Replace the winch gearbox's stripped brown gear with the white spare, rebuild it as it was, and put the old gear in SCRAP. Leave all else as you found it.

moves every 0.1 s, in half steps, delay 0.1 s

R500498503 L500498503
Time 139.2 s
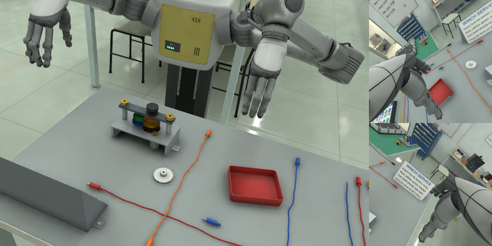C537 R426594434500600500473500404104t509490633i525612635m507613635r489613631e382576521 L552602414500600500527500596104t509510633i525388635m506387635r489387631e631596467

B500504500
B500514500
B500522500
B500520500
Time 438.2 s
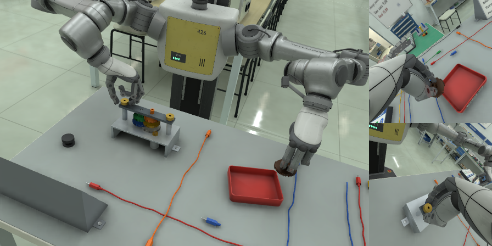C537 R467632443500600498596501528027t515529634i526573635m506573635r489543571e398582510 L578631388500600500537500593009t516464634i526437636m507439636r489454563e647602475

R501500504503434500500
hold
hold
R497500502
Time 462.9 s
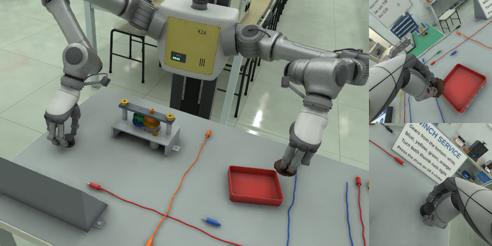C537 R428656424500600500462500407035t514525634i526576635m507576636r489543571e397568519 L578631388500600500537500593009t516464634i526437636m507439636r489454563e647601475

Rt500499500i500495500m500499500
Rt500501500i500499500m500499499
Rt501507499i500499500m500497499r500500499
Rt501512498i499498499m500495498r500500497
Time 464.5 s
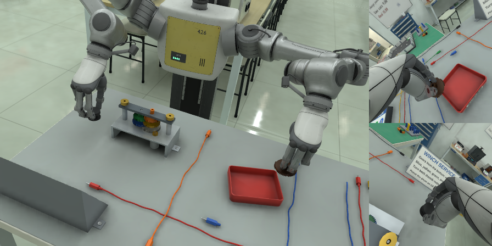C537 R450631428500600499463499407029t515527634i526571636m506572635r489545561e408552521 L578631388500600500537500593009t516464634i526437636m507439636r489454563e647601475

R593462518t501512497e561464480
R596470521t501512497e562470479
R596476521t501512497e563476476
R595484519t501512498e566480473
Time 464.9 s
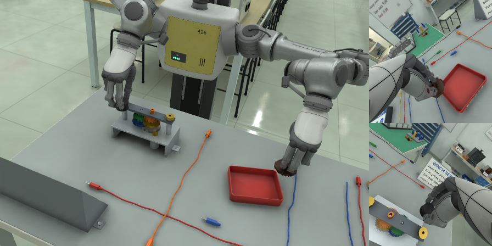C537 R470624431500600499463499407029t515527634i526571636m506572636r489547560e420544518 L578631388500600500537500593009t516464634i526437636m507439636r489454563e647601475

R591494518t501512498e563486473
R561512513t501512498
R529524508t501512497
R505518503t501512497
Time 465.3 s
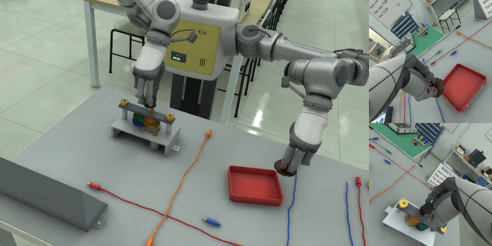C537 R488623435500600499463499407029t515527634i526571636m506572636r489547560e432541514 L578631388500600500537500593009t516464634i526437636m507439636r489454563e647601475

Rt501512497
Rt501512497i499494498
R500498503t500512497
Rt500512498
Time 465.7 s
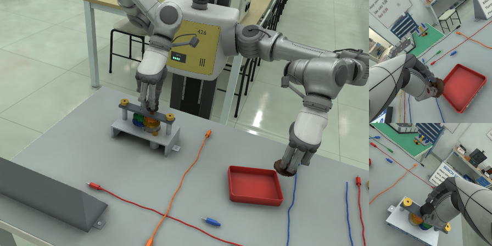C537 R489625435500600500463500407029t515527634i526571635m506572636r489547560e433542512 L578631388500600500537500593009t516464634i526437636m507439636r489454563e647601475

R497502502t500512497i499495499
R497506502t500512497
R497506502t500512497
R498504501t500512498
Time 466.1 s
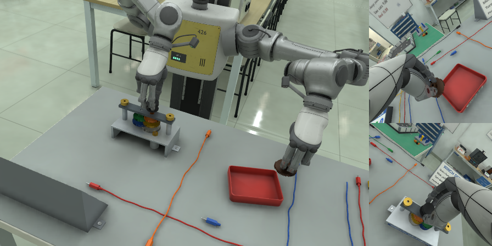C537 R489626435500600500463500407029t515527634i526571635m506572636r489547560e432542512 L578631388500600500537500593009t516464634i526437636m507439636r489454563e647601475

R498500501t500512498
R497498500t500512498
R498498501500500500500t500512497
R502500503t500513497
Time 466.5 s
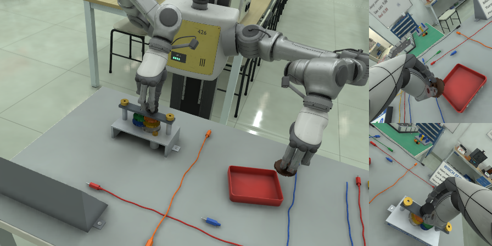C537 R489627434500600500463500407029t515526634i526571635m506572635r489547560e432543512 L578631388500600500537500593009t516464634i526437636m507439636r489454563e647601475

R502500506t500513497
R499498506t500512497
R497498505t500512497
R495498504t500512497
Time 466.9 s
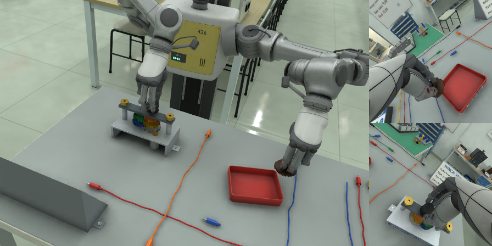C537 R489627435500600500463500407029t515526634i526571635m506572635r489547560e432543512 L578631388500600500537500593009t516464634i526437636m507439636r489454563e647601475

R496498501t500512497
R496500498t500512497
R498502501t500512497
R500504503t500512497
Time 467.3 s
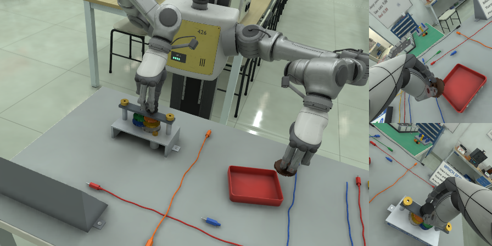C537 R489627435500600500463500407029t515526634i526571635m506572635r489547560e432543512 L578631388500600500537500593009t516464634i526437636m507439636r489454563e647601475

R501502504t500512497
Rt500512498
Rt500512498
Rt500512498
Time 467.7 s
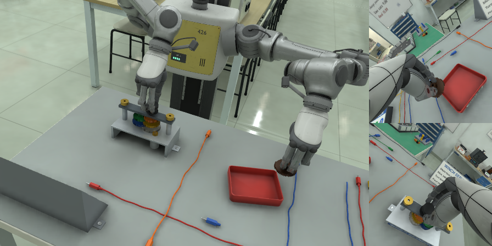C537 R489628435500600500463500407029t515526634i526571635m506572635r489547560e432543511 L578631388500600500537500593009t516464634i526437636m507439636r489454563e647601475

Rt500512497
Rt500512497
Rt499512497
Rt499512497
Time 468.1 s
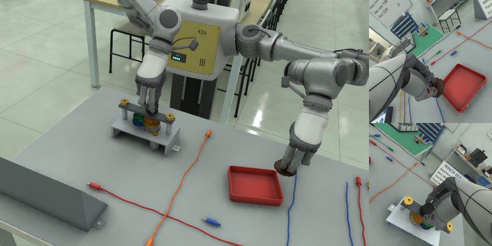C537 R489628435500600500463500407029t515526634i526571635m506572635r489547560e432543511 L578631388500600500537500593009t516464634i526437636m507439636r489454563e647601475

Rt499512497
Rt499512497
Rt499512497
Rt499512497
R498502504t499510498m501495498
R498510504t499509499i499496499
R497518502t499508499m500496499
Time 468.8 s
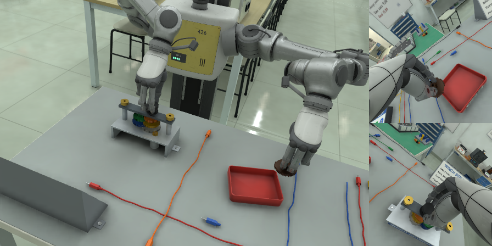C537 R489628435500600500463500407029t515526634i526571635m507572635r489547560e432543511 L578631388500600500537500593009t516464634i526437636m507439636r489454563e647601475

R498520501t499508498i499497499
R500518503t499508498m500497499r500499501
Rt499508498
Rt499507499r500499502
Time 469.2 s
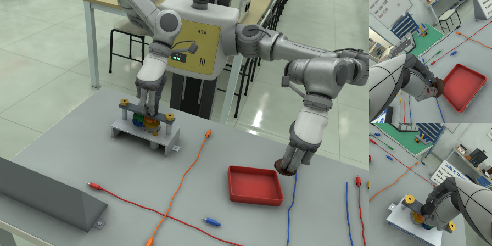C537 R489631435500600499463499407030t515526634i525571635m507572635r489546561e432544510 L578631388500600500537500593009t516464634i526437636m507439636r489454563e647601475

Rt498506499i500498500
Rt498504500
Rt498505499m500498500r500500501
Rt499516496i499492498m499492498r500500502
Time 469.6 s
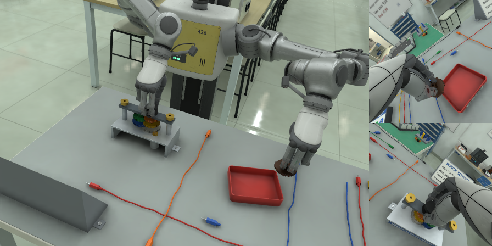C537 R489632435500600500463500407025t515529634i525570635m507571635r489546562e432545509 L578631388500600500537500593009t516464634i526437636m507439636r489454563e647601475

Rt501530489i498485495m499485494r500500501
R497502502t503539483i498480493m499480491r500500499
R497504502t502537483m499480490r500501498
R497508502t502538484i497480493m498478490r500501498
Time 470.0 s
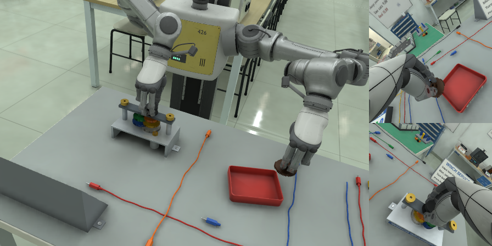C537 R489632435500600500463500407020t516532633i526567635m508570635r489546563e432545509 L578631388500600500537500593009t516464634i526437636m507439636r489454563e647601475

R498512501t502537484r500501498e507504492
R498516501t502537483m498477489
R497518502t502538483
R497520502t502538483m499478490
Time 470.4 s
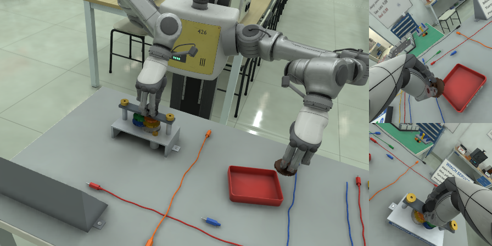C537 R489633435500600499463499407020t516532633i526567635m507570635r489547561e433545509 L578631388500600500537500593009t516464634i526437636m507439636r489454563e647601475

R497524502t505539482
R497528502t505539482
R497532502t505539482
Rt505538482
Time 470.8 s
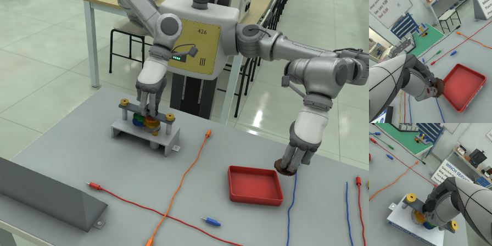C537 R489633435500600498463498407020t516532633i526567635m506570635r489547560e432545509 L578631388500600500537500593009t516464634i526437636m507439636r489454563e647602474

Rt504538483
Rt504538483
Rt505539483m499479491
Rt504538484i497482493
R494524502t503533487i498485494m500482492
R494516502t503529490i498487496m500484494
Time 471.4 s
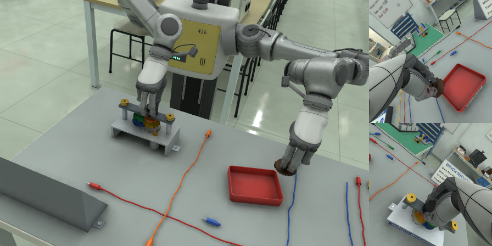C537 R489633435500600498463498407020t516532633i525567635m506570635r489547560e433545509 L578631388500600500537500593009t516464634i526437636m507439636r489454563e647602474

R497506502t502526491i498488496m500485494
R497500502t502524492i498490496m500487495
R497494502t502523493i499490497
R497490502t502522493m500488495
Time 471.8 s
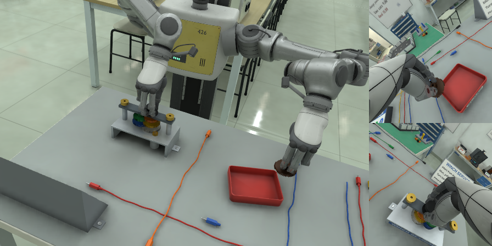C537 R489633435500600499463499407021t515531633i525567635m506569635r489547560e432545509 L578631388500600500537500593009t516464634i526437636m507439636r489454563e647602474

Rt502521494i498490497
Rt502521494m499488495
Rt502520494i498491497
Rt502520494
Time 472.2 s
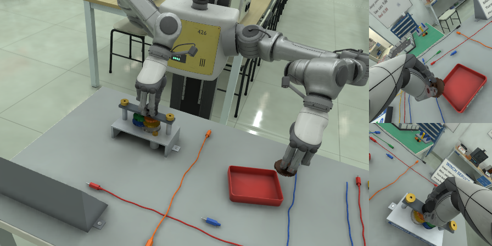C537 R489632435500600500463500407021t515531633i526567635m507570635r489547560e432545509 L578631388500600500537500593009t516464634i526437636m507439636r489454563e647601475

Rt502518495i499492498m500490496
Rt501508498i499496499m500495498 L486502508
R498494504t500499500i499500500m500501500 L468508515
Ri500501500 L447526519
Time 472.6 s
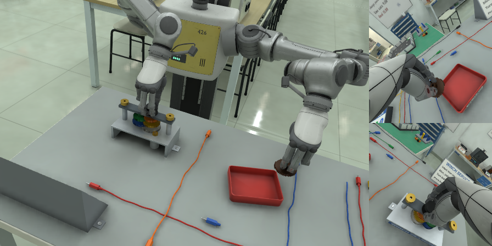C537 R489632435500600500463500407022t515531634i526568635m506569635r489547560e432545510 L578631388500600500537500593009t516464634i526437636m507439636r489454563e647602475

R497496502m500501500 L431544526
Rt500500499i500501500m500502500 L440554524
Rt500499500i500501500m500502500 L466550515
Rt499496500i500507500m500506500r500499502 L487530506
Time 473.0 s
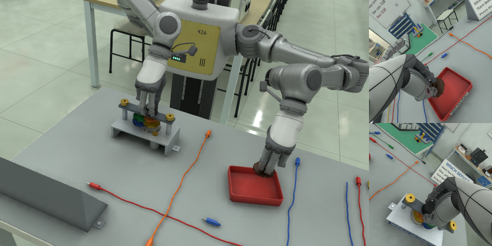C537 R489632435500600500463500407027t515528634i526570635m506571636r489547560e432545510 L566639392500600500537500593009t516464634i526437636m507439636r489454563e644606471

Rt499492500i500512500m500509500r500498505 L495512504
R500486503t498489500i500513500m500511500r500497507
R498470504i500509500m500509500r500498507
R497454505t499496500r500499505e504482518
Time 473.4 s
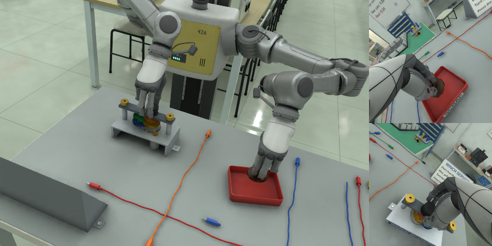C537 R489631435500600500463500407045t514520634i526581636m506580636r489544565e432544510 L564644393500600500537500593009t516464634i526437636m507439636r489454563e643608470

R491446507r500500503e500478523
R465450517r500500502e476482534
R431462529e446492548
R406478539e426502558
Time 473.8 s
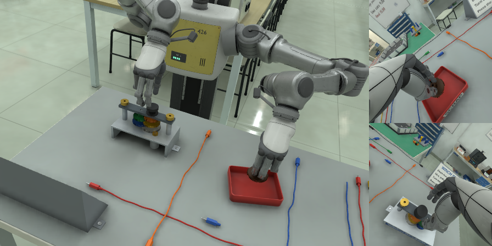C537 R486621436500600500463500407054t513516634i526585635m506586636r489544571e430540516 L564644393500600500537500593009t516464634i526437636m507439636r489454563e643608470

R398488542e422510559
R401498543e425516560
R404504540
R422512534
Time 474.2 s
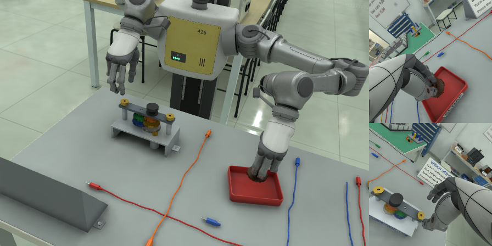C537 R468618443500600499463500407054t513516634i526585635m506586636r489543571e413541529 L564644393500600500537500593009t516464634i526437636m507439636r489454563e643608470

R446518525
R473516514
hold
R498500501
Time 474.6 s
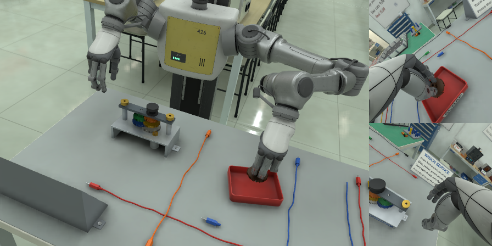C537 R454621449500600500463500407054t513516634i526585635m506586636r489543571e403546537 L564644393500600500537500593009t516464634i526437636m507439636r489454563e644608470

hold
hold
L500506503
R500498503 L500520503
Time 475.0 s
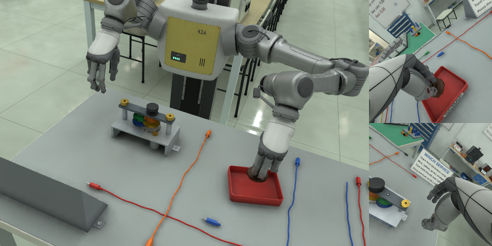C537 R454622449500600500463500407054t513516634i526585635m506586636r489543571e403546537 L564644393500600500537500593009t516464634i526437636m507439636r489454563e643608470

L500536503
L500548503
L498546501
L498536501
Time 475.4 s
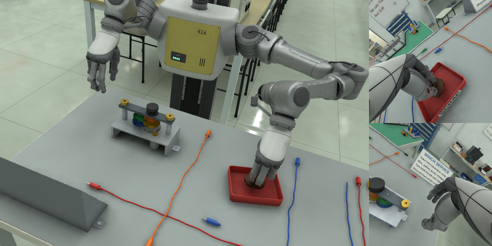C537 R454621449500600500463500407054t513516634i526585635m506586636r489543571e403546537 L564652393500600500537500593009t516464634i526437636m507439636r489454563e644612470

L500520503
hold
hold
L498498501
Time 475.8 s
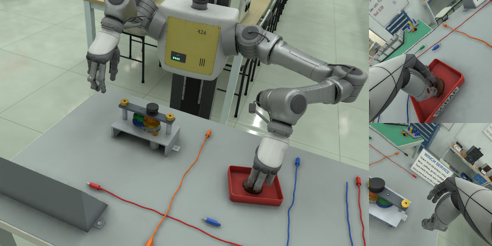C537 R454621449500600500463500407054t513516634i526585635m506586636r489543571e403546537 L564656393500600500537500593009t516464634i526437636m507439636r489454563e644614471

Lt502495499i500504499m499502499
Lt501498499i500502499m500501499
L500496503t500500499i500499500m501500500
Lt500501500m501499500
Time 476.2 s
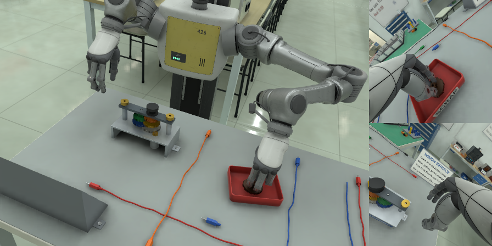C537 R454621449500600500463500407054t513516634i526585635m506586636r489543571e403546537 L564656393500600500537500593010t516464634i526438636m507440635r489454563e644614471

L500494503i499499500m500499500
L498482501t500501500i500499500m500498500
L498466501t500501500i500498500m500497500
L500450503t499505500i500494500m500493500r500501501
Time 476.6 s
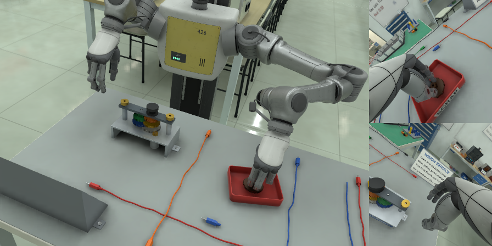C537 R454621449500600500463500407054t513516634i526585635m506586636r489543571e403546537 L564654393500600500537500593014t516466634i526435636m508438635r489454563e644614471

L500440503t499508500i500491500m499490500r500501504
L500424503t498510500i500490499m499488500r500501505
L498408501t498510500i500490499m500489500r500501505
L497412502i500492500m500492500r500501504
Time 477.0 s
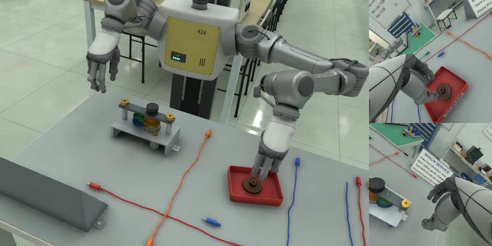C537 R454621449500600500463500407054t513516634i526585635m506586636r489543571e403546537 L564641393500600500537500593033t514475634i526426636m507426635r489456568e643609470

L498432504t500503500
L500460503
L500482503
hold
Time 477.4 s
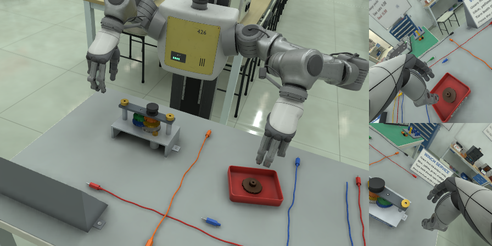C537 R454621449500600500463500407054t513516634i526585635m506586636r489543571e403546537 L564629393500600500537500593044t514480634i526419636m507420635r489456571e642603469

hold
hold
hold
hold
